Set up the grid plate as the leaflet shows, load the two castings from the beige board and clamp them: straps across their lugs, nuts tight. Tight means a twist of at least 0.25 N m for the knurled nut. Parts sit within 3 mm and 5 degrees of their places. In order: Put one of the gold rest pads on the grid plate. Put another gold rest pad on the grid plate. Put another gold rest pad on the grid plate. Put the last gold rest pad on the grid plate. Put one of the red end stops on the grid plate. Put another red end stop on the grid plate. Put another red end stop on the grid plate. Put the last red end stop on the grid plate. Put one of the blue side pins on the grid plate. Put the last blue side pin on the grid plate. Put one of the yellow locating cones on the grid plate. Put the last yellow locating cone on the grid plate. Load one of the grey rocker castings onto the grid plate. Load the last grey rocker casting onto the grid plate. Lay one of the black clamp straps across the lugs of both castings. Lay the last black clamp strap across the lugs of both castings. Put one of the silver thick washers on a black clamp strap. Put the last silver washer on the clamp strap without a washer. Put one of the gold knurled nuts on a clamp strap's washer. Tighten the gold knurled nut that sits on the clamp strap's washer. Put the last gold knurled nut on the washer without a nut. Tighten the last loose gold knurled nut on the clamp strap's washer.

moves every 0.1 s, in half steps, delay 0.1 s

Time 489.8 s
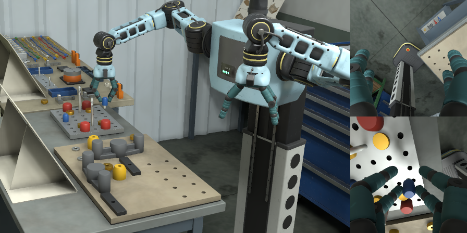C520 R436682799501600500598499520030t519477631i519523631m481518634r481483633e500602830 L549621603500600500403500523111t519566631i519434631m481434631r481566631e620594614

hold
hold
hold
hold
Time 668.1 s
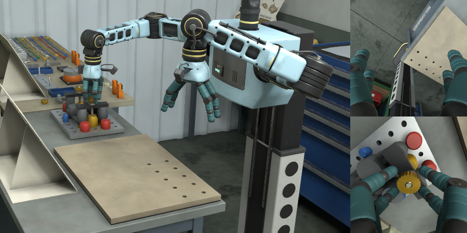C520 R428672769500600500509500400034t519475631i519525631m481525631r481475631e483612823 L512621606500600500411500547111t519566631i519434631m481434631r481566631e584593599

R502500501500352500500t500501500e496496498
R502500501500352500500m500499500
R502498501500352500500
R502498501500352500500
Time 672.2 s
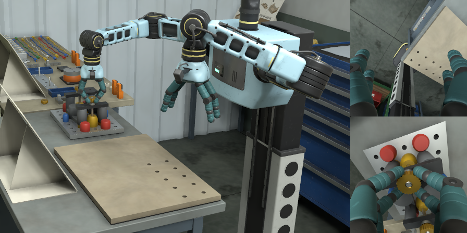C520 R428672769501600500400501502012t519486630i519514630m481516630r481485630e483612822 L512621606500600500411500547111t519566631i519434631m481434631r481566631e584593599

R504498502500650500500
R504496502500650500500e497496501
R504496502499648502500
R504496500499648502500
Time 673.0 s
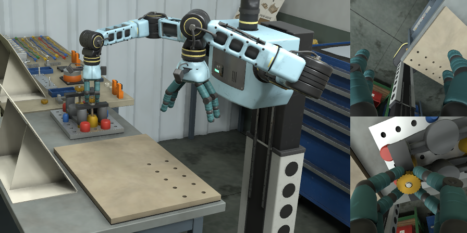C520 R427672769501600499504501600012t519486629i519514630m481515630r481485630e483611822 L512621606500600500411500547111t519566631i519434631m481434631r481566631e584593599

R506496501500650500500
R504496500500648500500
R504496500500648500500
R504496500500648500500
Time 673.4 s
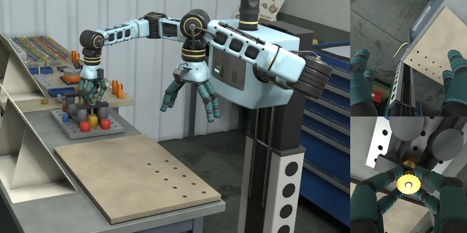C520 R428672770500600499568500574012t519486629i519514630m481515630r481485630e484612823 L512621606500600500411500547111t519566631i519434631m481434631r481566631e584593599

R504496500500648500500
R504496500500650500500
R504496500500650500500e496496500
R504496500500650500500
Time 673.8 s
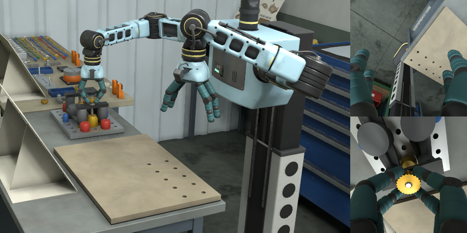C520 R428672770500600500600500494012t519486629i519514630m481515630r481485630e484612823 L512621606500600500411500547111t519566631i519434631m481434631r481566631e584593599

R504496500500648500500
R503498499500648500500
R503496499500648500500
R503496499500648500500
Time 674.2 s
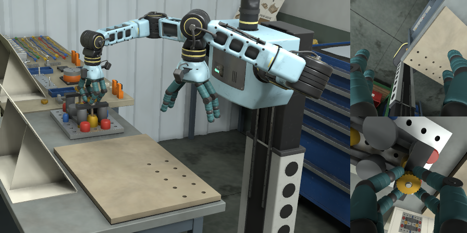C520 R428672770499600500565500424012t519486629i519514630m481515630r481485630e483611823 L512621606500600500411500547111t519566631i519434631m481434631r481566631e584593599

R503496499500650500500
R503496499500650500500
R503496499500642500500
R503496499500604500500
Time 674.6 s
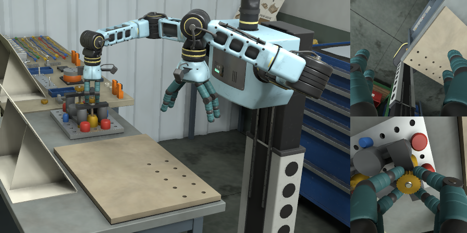C520 R428672770500600501492501400012t519486629i519514630m481515630r481485630e483612822 L512621606500600500411500547111t519566631i519434631m481434631r481566631e584593599

R504496502499562502500
hold
hold
hold
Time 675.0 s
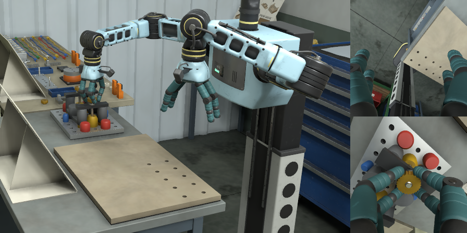C520 R428672770500600501457500410012t519486629i519514630m481515630r481485630e483612822 L512621606500600500411500547111t519566631i519434631m481434631r481566631e584593599

hold
R503496499500498500500t500508497i500486494m500484493r500516493
R503496499500494500500t500503499i500495498m500494498r500505498
R503496499500476500500t500499500i500501500m500501500r500499500
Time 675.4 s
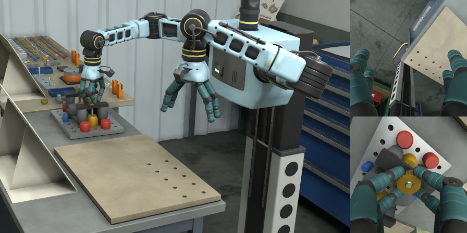C520 R428672770500600501457500410013t519486629i519515630m481516630r481484630e483612822 L512621606500600500411500547111t519566631i519434631m481434631r481566631e584593599

R503496499500454500500t500497500i500503500m500503500r500497500
R503498499500418500500t500495500i500504500m500505500r500496500
R504498502500388500500t499492501i500507500m500506500r500494500
R504500502500368500500t499492501i500507500m500506500r500494500
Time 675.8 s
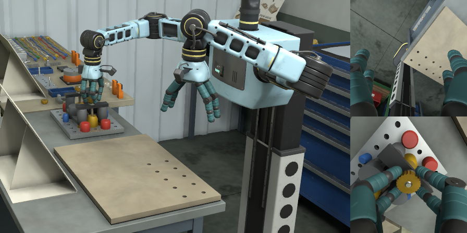C520 R428672769500600500491500400023t519480630i519519630m481521630r481479630e483612822 L512621606500600500411500547111t519566631i519434631m481434631r481566631e584593599

R502500501500358500500t500496501i500504501m500503501r500497501e496494500
R502498501500354500500
R502498501502352501500
R503498499502352501500
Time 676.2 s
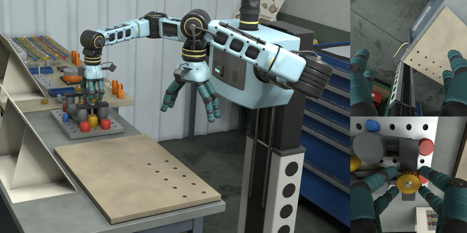C520 R428672770500600500563500422031t519476631i519524631m481524631r481476631e483611823 L512621606500600500411500547111t519566631i519434631m481434631r481566631e584593599

R503498499502350501500
R503498499500350500500
R502500501500352500500
R502500501500352500500
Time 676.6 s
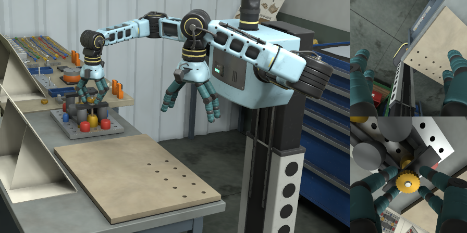C520 R428672769500600500600500491031t519476631i519524631m481524631r481476631e483611823 L512621606500600500411500547111t519566631i519434631m481434631r481566631e584593599

R502500501500352500500
R502498501500352500500
R502498501500352500500
R502498501500352500500
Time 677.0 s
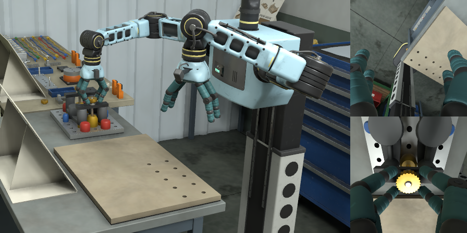C520 R428672769500600500577500564031t519476631i519524631m481524631r481476631e483612822 L512621606500600500411500547111t519566631i519434631m481434631r481566631e584593599

R504498502499352502500
R502498501499350502500
R502498501499350502500
R503498499500352500500
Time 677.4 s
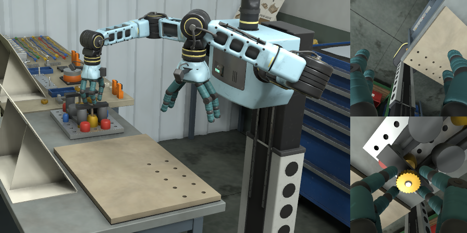C520 R428672770500600499507501600031t519476631i519524631m481524631r481476631e483612822 L512621606500600500411500547111t519566631i519434631m481434631r481566631e584593599

R503500499500352500500
R503500499500352500500
R502500501500352500500e496496498
R502498501500352500500
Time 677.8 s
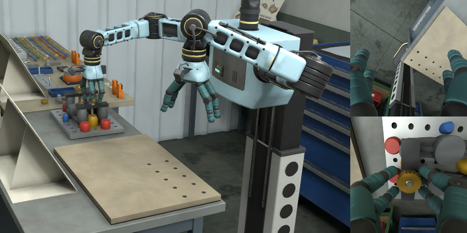C520 R428672769501600500434501575031t519476631i519524631m481524631r481476631e483612822 L512621606500600500411500547111t519566631i519434631m481434631r481566631e584593599

R502498501500352500500
R502498501500352500500
R502498501500350500500
R502498501500350500500
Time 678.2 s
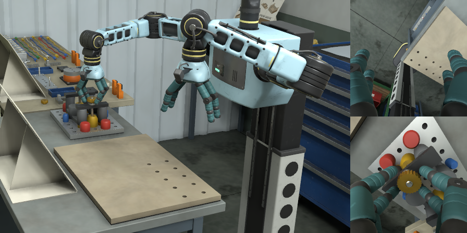C520 R428672769501600500400501506031t519476631i519524631m481524631r481476631e483611822 L512621606500600500411500547111t519566631i519434631m481434631r481566631e584593599

R502500501500358500500
R502500501500396500500
hold
R502498501500474500500
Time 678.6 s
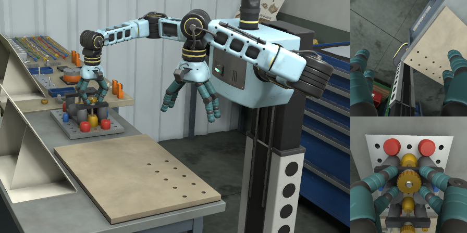C520 R428672770500600501416501446031t519476631i519524631m481524631r481476631e483612822 L512621606500600500411500547111t519566631i519434631m481434631r481566631e584593599

hold
hold
hold
Rt500505500i500494500m500493500r500506500
R503498499500502500500t500511500i500488500m500488500r500512500
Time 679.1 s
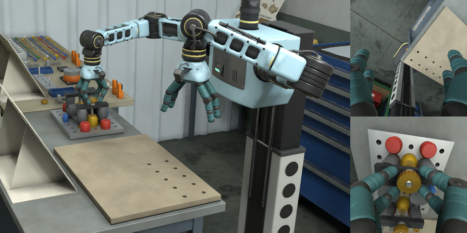C520 R428672770500600501418501443031t519477631i519523631m481524631r481477631e483612822 L512621606500600500411500547111t519566631i519434631m481434631r481566631e584593599

Rt500511501
R503498499500506500500t500502499i500494498m500494498r500506498
R504500502500522500500t500505496i500487493m500485493r500514493
R504500502500546500500t500509494i500481490m500479489r500520490
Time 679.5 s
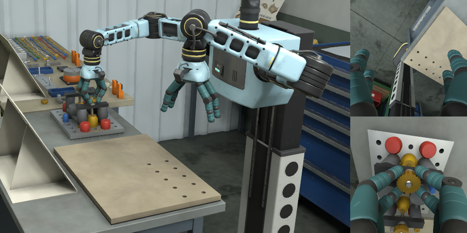C520 R428672769500600501417501445016t519484631i519516631m481517632r481483632e483612822 L512621606500600500411500547111t519566631i519434631m481434631r481566631e584593599

R504498500499580502500t500508496i500485493m500483492r500516492
R504496500499612502500t499508497i500484493m500483492r500517492
R504496500499634502500t499509497i500482492m500481491r500520491
R504496500500644500500t499510496i500481491m500479490r500521490
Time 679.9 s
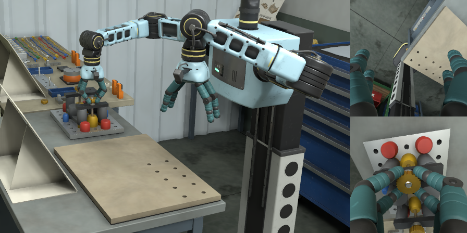C520 R428672769500600500401500484013t519486629i519514630m481515630r481485630e483612822 L512621606500600500411500547111t519566631i519434631m481434631r481566631e584593599

R504496500500648500500
R504496500500648500500
R504496500500650500500e496496500
R504496500500650500500
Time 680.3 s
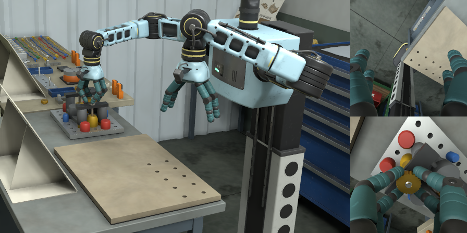C520 R428672769501600500418500558012t519486629i519514630m481515630r481485630e483612822 L512621606500600500411500547111t519566631i519434631m481434631r481566631e584593599

R504496500500650500500
R504496500500650500500
R504496500500650500500
R504496500499650502500
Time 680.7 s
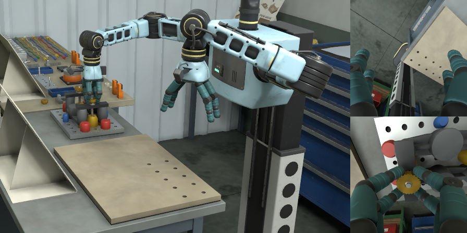C520 R428672770501600500485500599012t519486629i519514630m481515630r481485630e483611822 L512621606500600500411500547111t519566631i519434631m481434631r481566631e584593599

R504496500499650502500
R504496500500648500500
R504496500500648500500
R504496500500648500500
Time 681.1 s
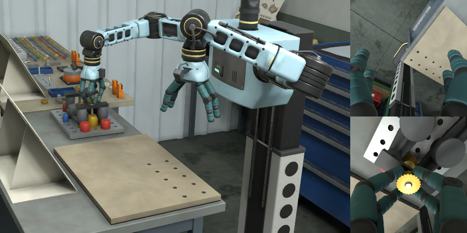C520 R428673770500600499560500580012t519486629i519514630m481515630r481485630e483612823 L512621606500600500411500547111t519566631i519434631m481434631r481566631e584593599

R504496500500648500500
R504496500500650500500
R504496500500650500500
R504496500500650500500
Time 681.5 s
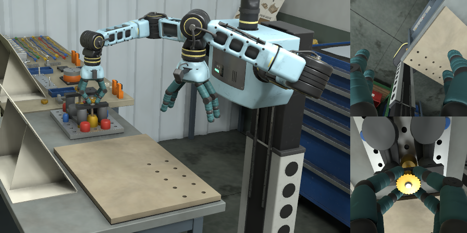C520 R428673770500600500599500513012t519486629i519514630m481515630r481485630e484612823 L512621606500600500411500547111t519566631i519434631m481434631r481566631e584593599

R504496500500648500500e495496497
R504496500500648500500
R503496499500648500500
R503496499500648500500
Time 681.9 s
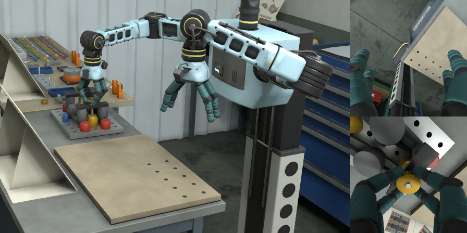C520 R428673770500600500579500439012t519486629i519514630m481515630r481485630e483611823 L512621606500600500411500547111t519566631i519434631m481434631r481566631e584593599

R504496500500648500500
R504496500500650500500
R504496500500650500500
R504496500500642500500
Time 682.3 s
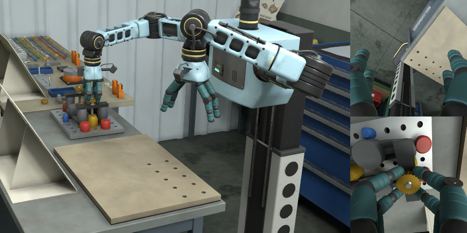C520 R428673770500600501511501401012t519486629i519514630m481515630r481485630e483612822 L512621606500600500411500547111t519566631i519434631m481434631r481566631e584593599

R504496500500604500500
R504496500500562500500
hold
hold
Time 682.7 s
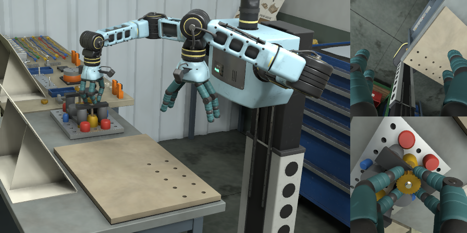C520 R428673769500600501459501409012t519486629i519514630m481515630r481485630e483612822 L512621606500600500411500547111t519566631i519434631m481434631r481566631e584593599

hold
hold
R504496500499498502500t500507498i500486494m500484493r500516493
R504496500499494502500t500502499i500495498m500495498r500506498
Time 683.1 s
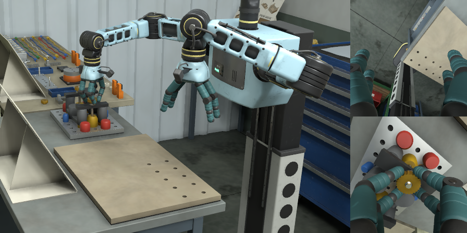C520 R428673769500600501456501410012t519486629i519514630m481515630r481485630e483612822 L512621606500600500411500547111t519566631i519434631m481434631r481566631e584593599

R504496500500476500500t500499500i500501500m500501500r500499500
R504496500500452500500t500497500i500503500m500503500r500497500
R504498500500416500500t500495500i500504500m500504500r500495500
R504498500500386500500t499492501i500507500m500507500r500493500
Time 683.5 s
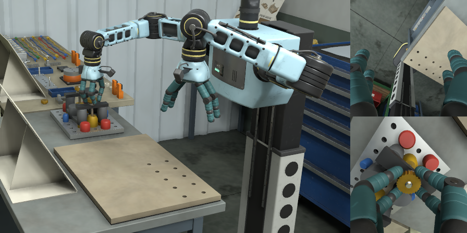C520 R428672770500600500475500403019t519483629i519518630m481519631r481481631e483612822 L512621606500600500411500547111t519566631i519434631m481434631r481566631e584593599

R502498501500366500500t499493501i500507500m500507500r500493500
R502498501500356500500i500504500m500505500r500496500
R500500500500354500500t500499501i500502501m500502500r500499500
R502500501500352500500t500500501
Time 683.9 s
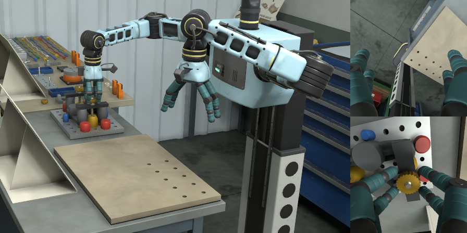C520 R428672770500600500546500411032t518476630i519524631m481525631r481475631e483612822 L512621606500600500411500547111t519566631i519434631m481434631r481566631e584593599

R502500501502352501500m500499500
R502498501502350501500
R502498501500352500500
R503498499500352500500
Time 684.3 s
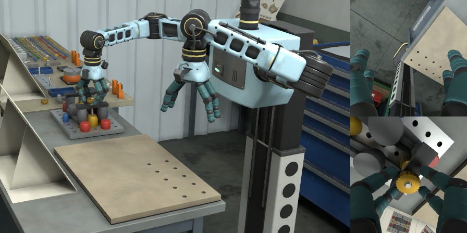C520 R428672770500600500596500471032t518476631i519524631m481524631r481476631e483612822 L512621606500600500411500547111t519566631i519434631m481434631r481566631e584593599

R503498499500352500500
R502498501499352502500
R502498501499350502500
R502498501500350500500
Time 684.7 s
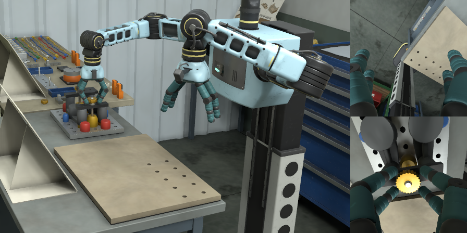C520 R428672769500600500588500548032t518476631i519524631m481524631r481476631e483612822 L512621606500600500411500547111t519566631i519434631m481434631r481566631e584593599

R502498501500352500500
R502500501500352500500
R502500501500352500500
R502500501499352502500e499494502
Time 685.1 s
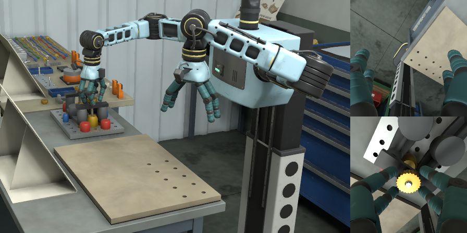C520 R428672770501600500527500596032t518476631i519524631m481524631r481476631e483613822 L512621606500600500411500547111t519566631i519434631m481434631r481566631e584593599

R504498502499352502500
R502498501499352502500
R504498500500350500500
R503498499500350500500
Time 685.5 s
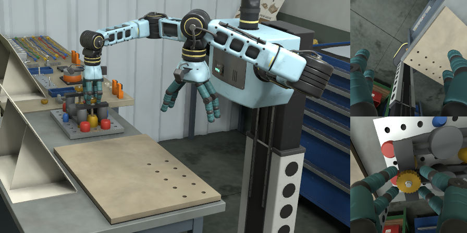C520 R428672770500600500450500587032t518476631i519524631m481524631r481476631e483612822 L512621606500600500411500547111t519566631i519434631m481434631r481566631e584593599

R503498499500350500500
R502498501500352500500
R502500501500352500500
R502500501500352500500
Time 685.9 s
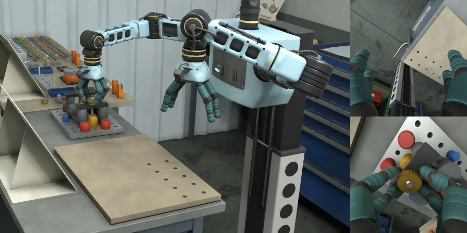C520 R428672769501600500403501525032t518476631i519524631m481524631r481476631e483612822 L512621606500600500411500547111t519566631i519434631m481434631r481566631e584593599

R502500501500352500500
R502498501500358500500
R502498501500396500500
R502498501500438500500
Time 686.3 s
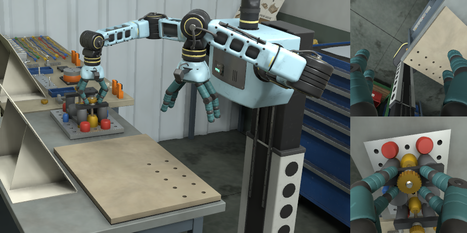C520 R428672770500600500412501453032t518476631i519524631m481524631r481476631e483612822 L512621606500600500411500547111t519566631i519434631m481434631r481566631e584593599

hold
hold
hold
hold
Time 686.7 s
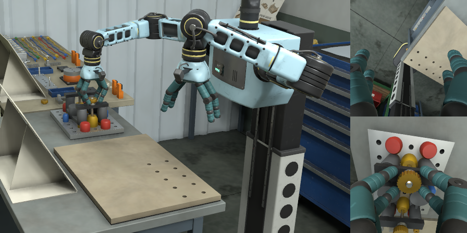C520 R428672770501600500418501443032t518476631i519524631m481524631r481476631e483612822 L512621606500600500411500547111t519566631i519434631m481434631r481566631e584593599

R503500499500502500500t500506500i500493500m500495500r500505500
Rt500512500i500487500m500489500r500511500
Rt500511500m500489501r500511501
R502498501500506500500t500506499i500494499m500496500r500504500
R502498501500522500500i500494497m500495498r500504498
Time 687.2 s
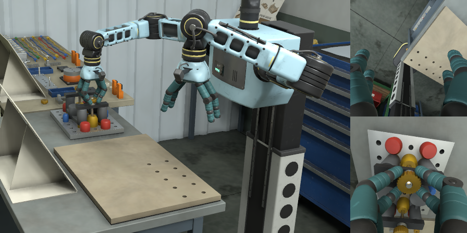C520 R428672769501600500418501443015t519485632i519516632m481518632r481483632e483612822 L512621606500600500411500547111t519566631i519434631m481434631r481566631e584593599

R502500501500546500500t500509496i500485493m500485493r500513494
R502500501500580500500t500514493i500477489m500476489r500522490
R504498502500610500500t500515493i500476488m500475488r500523489
R504498502500630500500r500523489
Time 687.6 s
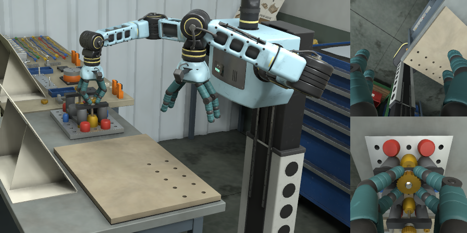C520 R428673769501600500406501467010t519488630i519514631m481516631r481484631e483613822 L512621606500600500411500547111t519566631i519434631m481434631r481566631e584593599

R504496502500640500500i500478489
R504496502500644500500e497494501
R504496502500646500500
R504496502499646502500
